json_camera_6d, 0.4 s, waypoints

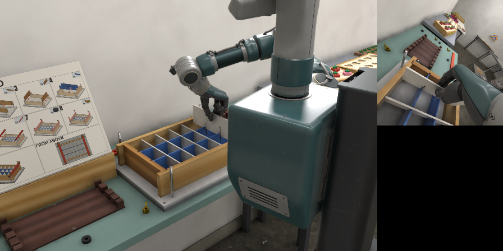R 82 -30 1311, 5 88 47, 80 -32 51, 0, tips 14 40 124, 19 53 124, 4 55 125, -10 40 66, -21 39 59. Base. Camera 660, -3 -90 -43
{"arm": {"position": [0.082, -0.030, 1.311], "rotation": [-0.601, -0.347, 0.720, 0.797, -0.318, 0.513], "gripper": 0.000, "thumb": [0.014, 0.040, 0.124], "index": [0.019, 0.053, 0.124], "middle": [0.004, 0.055, 0.125], "ring": [-0.010, 0.040, 0.066], "little": [-0.021, 0.039, 0.059]}, "base": [0.000, 0.000, 0.000]}

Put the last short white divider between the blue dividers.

{"arm": {"position": [0.083, -0.021, 1.315], "rotation": [-0.601, -0.340, 0.723, 0.797, -0.322, 0.511], "gripper": 0.000, "thumb": [0.016, 0.054, 0.118], "index": [0.020, 0.042, 0.119], "middle": [0.004, 0.052, 0.124], "ring": [-0.010, 0.040, 0.066], "little": [-0.021, 0.039, 0.060]}, "base": [0.000, 0.000, 0.000]}
